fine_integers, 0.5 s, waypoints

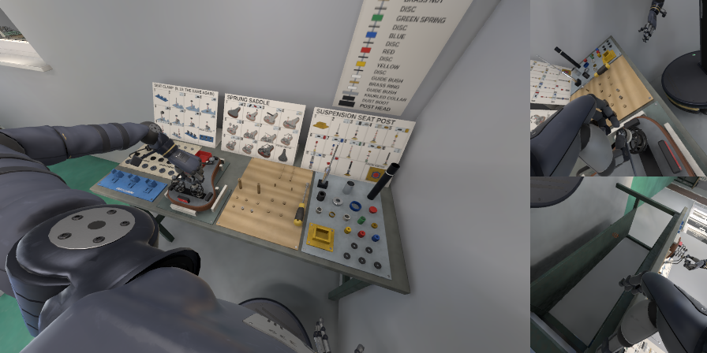R 229 -163 702, 95 -2 -30, -5 97 -22, 96, tips 15 -12 123, 21 106 124, 4 106 125, -13 107 122, -28 104 102. L 342 501 921, -1 1 -100, -27 96 1, 5, tips 18 -32 107, 18 -61 108, 6 -43 74, -10 -40 64, -22 -40 57. Head 32 49. Camera 117 42 1449, 56 35 -75, 52 -85 0
22916,-16334,70248,-1950,18663,-1729,9600,1499,-1207,12306,2110,10567,12423,397,10634,12531,-1253,10672,12161,-2814,10439,10221,34223,50098,92107,4316,-31052,-102,493,1777,-3242,10677,1843,-6146,10818,645,-4324,7351,-959,-4048,6434,-2181,-4000,5729,5509,8494

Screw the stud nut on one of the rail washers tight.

22937,-16354,70219,-1946,18664,-1726,9600,1492,-1200,12307,2112,10562,12425,393,10631,12533,-1256,10666,12164,-2815,10434,10224,34251,50345,92172,13547,-28380,33,0,1733,-3744,10677,1842,-5460,10824,644,-4325,7380,-963,-4031,6573,-2131,-3949,5919,5512,8495
